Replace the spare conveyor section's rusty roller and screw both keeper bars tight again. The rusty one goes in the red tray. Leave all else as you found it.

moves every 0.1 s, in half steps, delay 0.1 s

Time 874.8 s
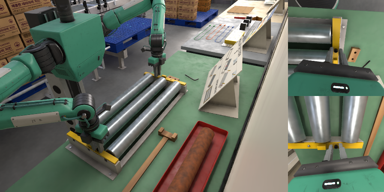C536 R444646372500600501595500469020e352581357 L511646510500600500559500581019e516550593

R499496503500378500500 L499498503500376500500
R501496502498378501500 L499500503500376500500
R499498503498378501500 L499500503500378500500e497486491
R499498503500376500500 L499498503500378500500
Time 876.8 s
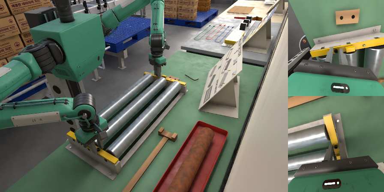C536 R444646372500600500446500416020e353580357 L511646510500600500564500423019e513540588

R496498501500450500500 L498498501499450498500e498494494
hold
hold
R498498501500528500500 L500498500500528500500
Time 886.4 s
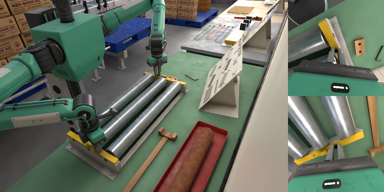C536 R443646372500600500563500423011e352582357 L511646509499600500593501537012e516551593

R501498502500500500514 L501500504500500500515
R501498502500500500511 L501500504500500500510
hold
hold
R497488503 L497490503
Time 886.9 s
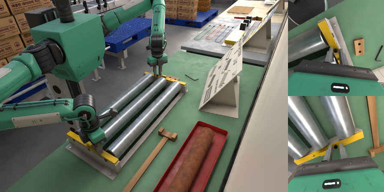C536 R444646372500600500563500423022e353582357 L511646510499600500593501537022e516551593

R497472503 L497476503
R500448506500496500503 L501454502500496500500
R503426509501490502500e510482499 L503434503500490500500
R510428524499470504500e526474495 L513436508500474500503
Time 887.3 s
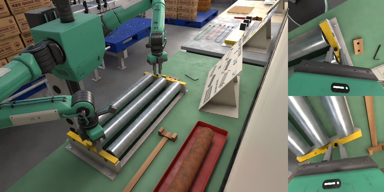C536 R444641372500600500564500423025e352581357 L511642510499600500593501538022e515549594

R518450545501444508500 L528458514500450500500
R526472563503424514500 L540484518500430500500e493496515
R531484570503412516500 L547498520500418500500e496500512
R531490572503408516500 L550506521500412500500e497500510
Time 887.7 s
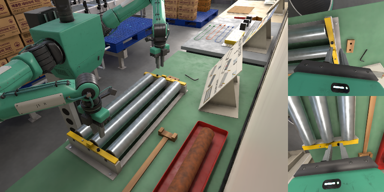C536 R447630380495600500587505451025e361576356 L516633512500600500575500566023e512544599

R531490572501406515500 L548506521500412500500e498498505
R531490570501406515500 L547506520500412500500e499500503
R533490569498408513500 L547506520499412498500e498500501
R534490567496408512500 L547506520501412497500e499498498
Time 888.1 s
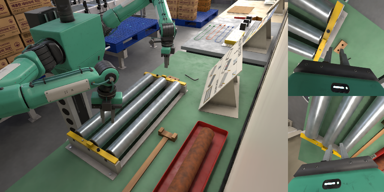C536 R454628394485599494597516517025e380572356 L527634516499600500521500598025e511544601

R534488567491408512500 L548506521500412500500
R536488568489408512500 L549506519500410500500
R538490567489408510500 L548506521500412500500
R539490565487406506500e586480534 L547506520500412500500
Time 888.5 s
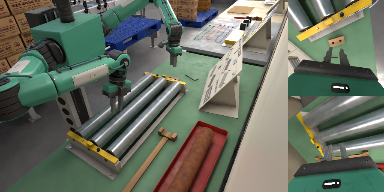C536 R462626408485597478564526572025e400568360 L537636520499600500457500590025e511544601

R538490565487406505500e576476535 L546506518500412500500
R540488567486408503500e569478535 L546506518501412497500
R541490570487408500500e564482537 L547504520501410497500
R544488572488408496500 L549504519500410500500
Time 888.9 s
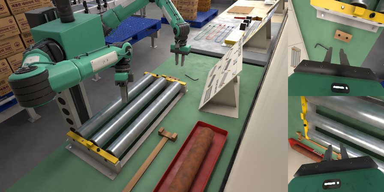C536 R471624422501593464503536593025e417563367 L548638524500600500411500547025e511543600

R544490572487408494500 L547506520500412500500
R545488573487406492500 L546508518500414500500
R543488576488406491500e522490516 L544512516500416500500
R542488577492408488500e512494509 L537530515499430498500
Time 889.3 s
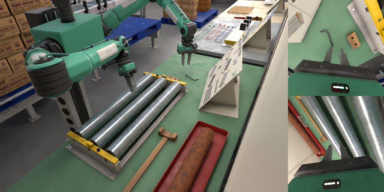C536 R481622437529589465447545571025e427561373 L558639528500600500401500484025e512542597

R542488578494408487500e505504502 L524554509499452498500
R539490582495406487500e497512492 L510562505500476500500
R540490584499406485500 L503552501500490500500
R535488583503406484500 L500530500
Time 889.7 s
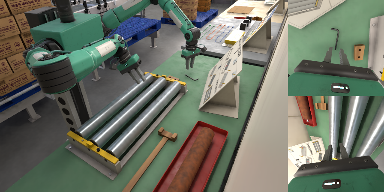C536 R490620454553584489418554520025e429560375 L564649530500600500414500448025e514546593

R533486584505406485500
R529486583505408485500
R528488581508410487500
R525488578511414488500
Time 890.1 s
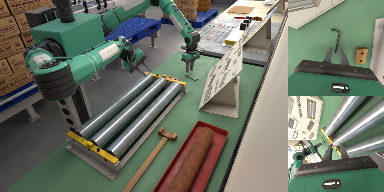C536 R498618472555579528429562467025e429565373 L564653530500600500415500447025e515548592

R524488570511420488500
R517490555509434488500e532536519
R511492537506454494500
R503492520503474497500
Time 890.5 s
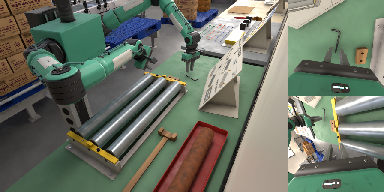C536 R503616486536572559462569438025e434571376 L564653530500600500415500447025e515548592

L496498499
R498496501501498497500
hold
L498498501
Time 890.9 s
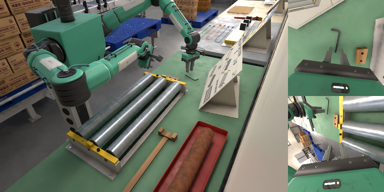C536 R504616489530571564471570435025e436574377 L564654530500600500415500447025e515548592

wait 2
R497500497 L497496499
hold
R495500498
L497498499
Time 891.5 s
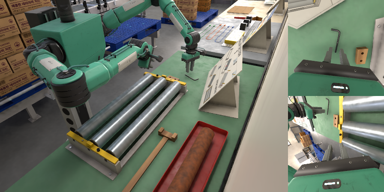C536 R504616489530571564471571435025e436574377 L564653530500600500415500447025e515548592

hold
L496500499
L496512499500502500500
L494526500
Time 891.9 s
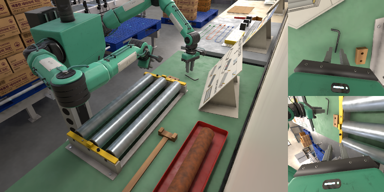C536 R503616489530571564471571435025e436574377 L564654530500600500415500448025e515548592

L493538498
L491540499502502499500
L494534500
L496526499
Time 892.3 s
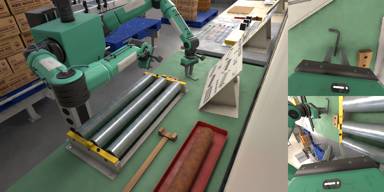C536 R504616489530571564471570435025e436574377 L563662530500600501414500449025e517551590

L497514499
L497504499499500498475
hold
L501504502500500500500
